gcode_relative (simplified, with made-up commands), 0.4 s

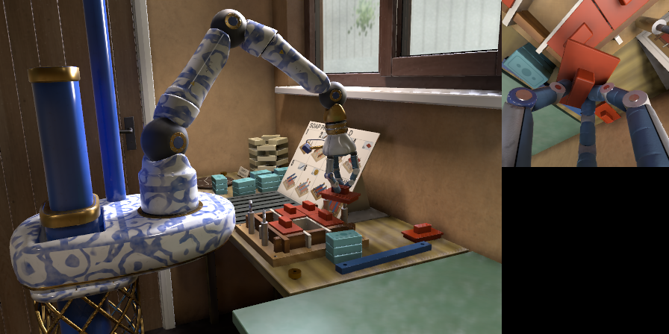R 539 -24 146, 8 -9 -99, 94 33 5, 14, tips 0 -26 147, 10 5 143, -4 7 146. Base. Camera -98 -1037 468, 33 92 -21, 94 -35 -4

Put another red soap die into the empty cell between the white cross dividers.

G91 G1 X-54.8 Y9.6 Z-18.9 A-1.8 B-1.6 C-15.6 S0.0
